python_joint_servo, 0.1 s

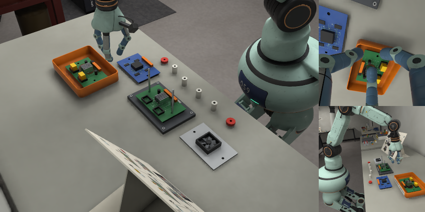R joints 19 21 91 5 58 -17, 484 -164 143, 3 1 -100, 100 -8 3, 30, tips 0 -23 147, 20 11 147, -20 11 147. Torso joints 212. Base. Camera 751 629 732, -34 -63 -70, -88 48 0
arm.servo_j([0.336, 0.364, 1.580, 0.092, 1.006, -0.302])
arm.gripper.move(0.030)
arm.move_thumb(0.000, -0.023, 0.147)
arm.move_index(0.020, 0.011, 0.147)
arm.move_middle(-0.020, 0.011, 0.147)
torso.move(0.212)
base.move(0.000, 0.000, 0.000)

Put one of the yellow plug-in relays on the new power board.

arm.servo_j([0.386, 0.474, 1.417, 0.087, 1.060, -0.266])
arm.move_index(0.020, 0.012, 0.147)
arm.move_middle(-0.020, 0.012, 0.147)
